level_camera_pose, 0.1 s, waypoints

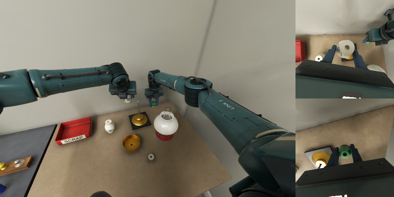R 40 471 583, 0 100 -1, 95 0 31, 35. L -108 322 468, -2 82 58, 100 0 4, 53. Base. Camera 532, 0 59 81, 100 0 0
R510618396500600499595500531035 L473580367498582558600500504053 B500500500

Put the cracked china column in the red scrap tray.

R510617396501600500595499532027 L461586364495582558600500508044
